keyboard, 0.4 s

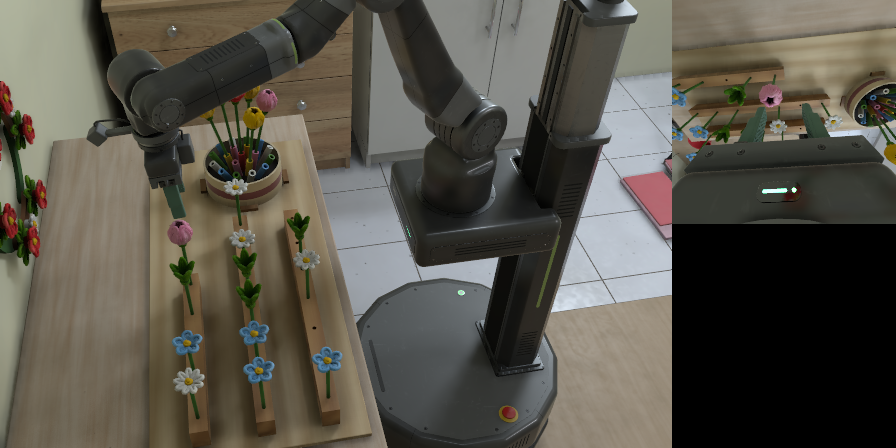R -258 795 888, 8 100 2, -18 0 98, 51. Base. Camera 1030, 0 69 72, 100 0 0

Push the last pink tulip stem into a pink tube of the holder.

> f9 s21 e4 j4
